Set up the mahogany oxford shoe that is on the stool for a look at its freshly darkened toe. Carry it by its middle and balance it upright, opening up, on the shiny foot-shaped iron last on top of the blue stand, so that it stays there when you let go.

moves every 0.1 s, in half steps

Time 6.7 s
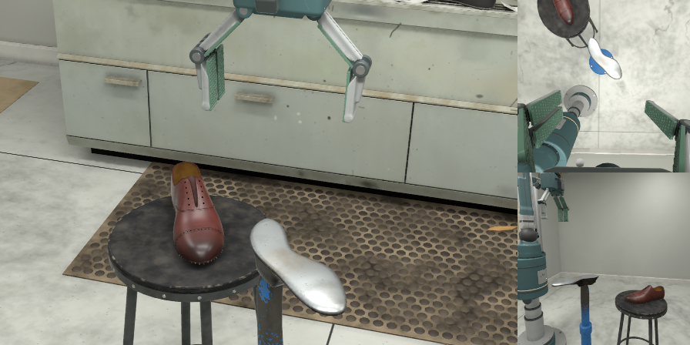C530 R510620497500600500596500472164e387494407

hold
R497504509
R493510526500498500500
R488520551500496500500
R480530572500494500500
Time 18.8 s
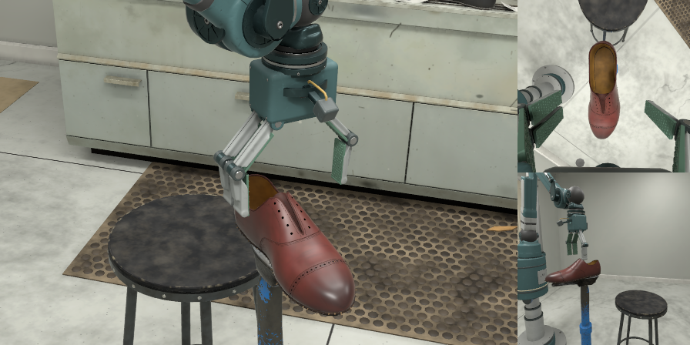C530 R515664525500600500589500546164e421501438

R492406491
R486412485
R481422481
R482446483
R486468485
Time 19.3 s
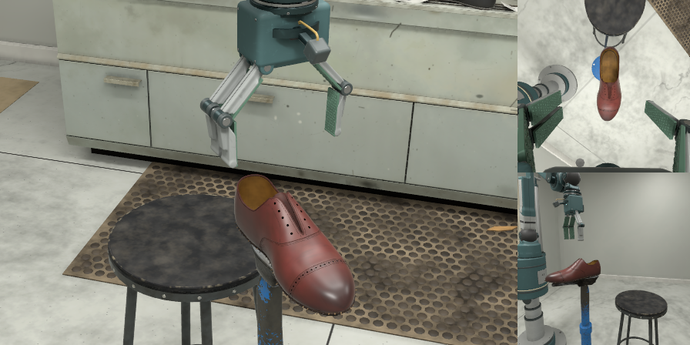C530 R511644520500600500589500546163e407496425

R493488493
R496496498
hold
hold
hold
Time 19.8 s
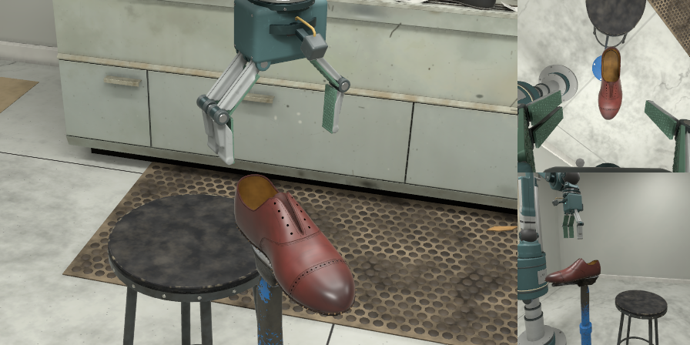C530 R510643520500600500589500546163e405496424

hold
hold
hold
hold
hold
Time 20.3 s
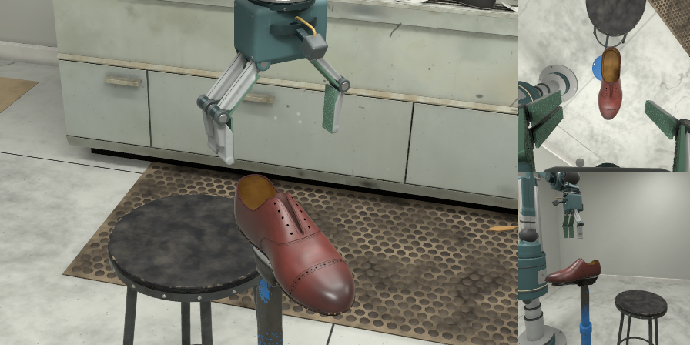C530 R510643520500600500589500546163e405496424

done
